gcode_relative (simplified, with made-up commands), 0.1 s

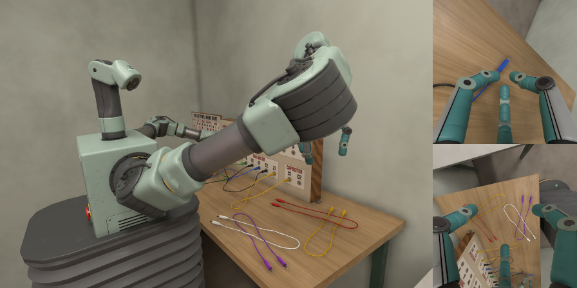R 448 -336 1150, 5 -5 -100, -74 67 -7, 96, tips 0 -56 147, 48 28 146, -48 28 146. L 416 456 871, -57 27 -77, -70 33 63, 19, tips 0 17 147, 15 -9 147, -15 -9 147. Base. Camera -65 -705 1330, 49 84 -24, 85 -52 -6

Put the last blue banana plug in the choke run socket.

T1 G91 G1 X0.0 Y0.0 Z0.0 A0.0 B0.0 C0.0 S95.7
T2 G91 G1 X0.0 Y-0.3 Z-1.2 A0.0 B-0.2 C1.4 S18.4
